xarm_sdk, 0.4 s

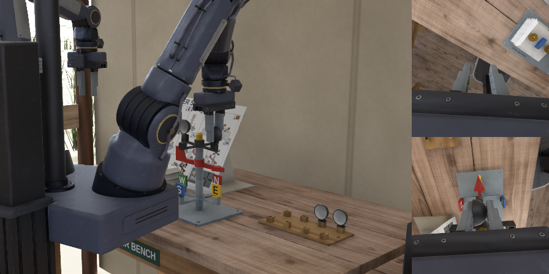R 393 -161 227, 0 0 -100, -97 26 0, 20. L 403 299 316, -1 0 -100, 21 -98 0, 31. Base. Camera -960 -997 533, 83 53 -19, 54 -84 0
right.set_servo_cartesian([392.5, -160.8, 226.5, -179.9, -0.2, -104.9])
right.set_gripper_position(151)
left.set_servo_cartesian([402.5, 298.9, 315.5, -179.9, 0.3, 11.8])
left.set_gripper_position(236)
base.move(0.0, 0.0, 0.0)

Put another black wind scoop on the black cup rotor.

right.set_servo_cartesian([392.1, -160.4, 226.8, -179.9, -0.2, -104.9])
right.set_gripper_position(290)
left.set_servo_cartesian([402.5, 299.1, 315.5, -179.9, 0.3, 11.8])
base.move(0.1, 0.2, 0.0)
